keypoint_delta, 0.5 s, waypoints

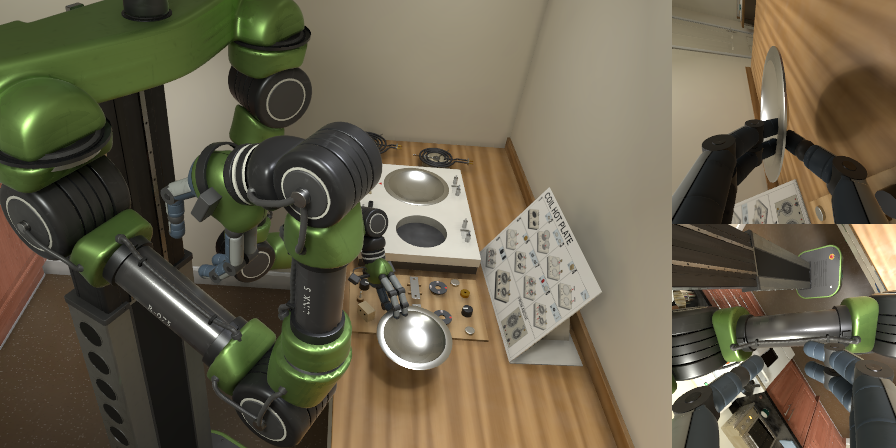R -131 452 522, -40 88 24, 75 47 -47, 40, tips 0 -29 145, 12 28 146, -12 28 146. L 218 1054 1005, 41 38 -83, -17 92 34, 0, tips 0 5 143, 12 -9 146, -12 -10 147. Base. Camera 2049, 4 62 79, 100 -6 0

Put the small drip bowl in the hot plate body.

R500500500497498501504502497t500500500i500500500m500500500 L461493576607494608613494617t500469478i500532480m500533479 B500500500
